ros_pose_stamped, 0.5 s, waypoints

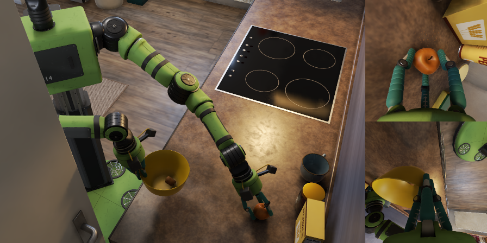R 483 164 132, 10 20 -97, -47 -86 -22, 7. L 689 502 26, 53 29 -80, 68 42 60, 54. Camera 1130 57 1095, -63 24 -74, 36 93 0
right_pose: {position: {x: 0.4830, y: 0.1636, z: 0.1325}, orientation: {x: -0.963, y: 0.244, z: -0.025, w: 0.110}}
right_gripper: {position: 0.0068}
left_pose: {position: {x: 0.6891, y: 0.5024, z: 0.0263}, orientation: {x: 0.464, y: 0.827, z: 0.271, w: 0.168}}
left_gripper: {position: 0.0540}

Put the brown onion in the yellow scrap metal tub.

right_pose: {position: {x: 0.4726, y: 0.1837, z: 0.1357}, orientation: {x: -0.966, y: 0.231, z: -0.019, w: 0.115}}
right_gripper: {position: 0.0000}
left_pose: {position: {x: 0.6770, y: 0.4894, z: 0.0474}, orientation: {x: 0.462, y: 0.839, z: 0.239, w: 0.161}}
left_gripper: {position: 0.0446}
